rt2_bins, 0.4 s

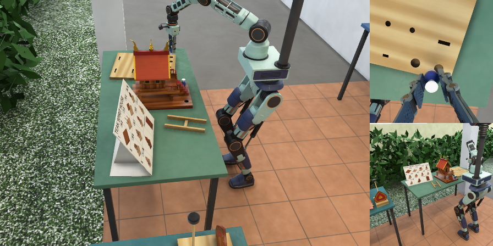R 463 -449 834, 0 0 -100, 35 -94 0, 30. Base. Camera 740 1666 1903, -14 -76 -63, -99 15 4

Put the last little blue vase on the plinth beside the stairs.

0 116 209 152 128 127 128 255 128 128 128
